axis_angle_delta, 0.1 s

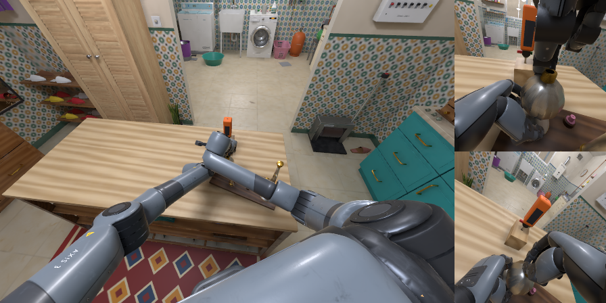R 584 -203 138, 0 0 -100, 71 -70 0, 0, tips 23 45 120, 24 56 123, 6 58 124, -14 43 56. L 582 -199 27, -25 -64 -72, -95 29 7, 26, tips 21 -16 124, 26 -74 124, 6 -44 70, -13 -41 62. Base. Camera 119 -25 738, 61 -24 -75, -37 -93 0

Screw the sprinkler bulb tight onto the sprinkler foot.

right position: -0.1 -0.1 -0.4; rotation: 0.35 0.88 0.31 0.7; thumb: -0.4 0.7 -0.2; index: 0.0 -0.5 -0.1; middle: 0.0 -0.9 -0.3; ring: 0.0 0.0 0.0
left position: -0.2 0.4 -1.3; rotation: 0.90 0.43 0.06 1.7; gripper: 1.2; thumb: -0.4 -1.1 -0.1; index: -0.1 0.6 -0.1; middle: 0.0 0.0 0.0; ring: 0.0 0.0 0.1
base: 0.0 0.0 0.0
